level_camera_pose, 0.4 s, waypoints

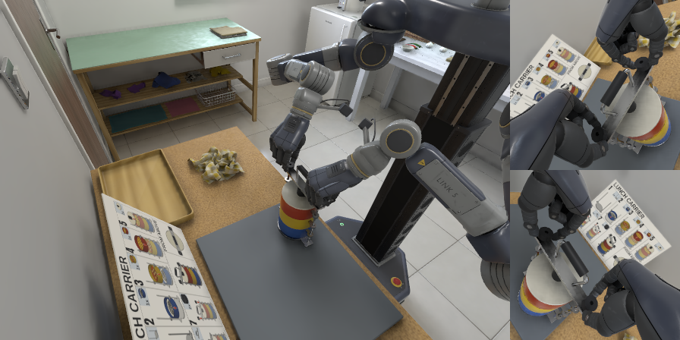R 104 499 546, 0 100 0, -61 0 -79, 10, tips 15 27 125, 16 59 125, 6 45 70, -10 42 62, -22 40 56. L 164 500 419, 0 100 0, 100 0 -4, 11, tips 15 -26 124, 16 -59 126, 6 -45 63, -10 -43 56, -22 -42 51. Base. Camera 707, 1 69 72, 100 -2 0
R526625387500600500439500421010t500500500i500500500m500500500r500500500l500500500 L541625355500600500600500496011t500500500i500500500m500500500r500500500l500500500 B500500500

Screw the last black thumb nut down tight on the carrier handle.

R526625386500600500438500421017t494496500i504504500 L541625355500600500600500496000t501490498i501509497l501500500
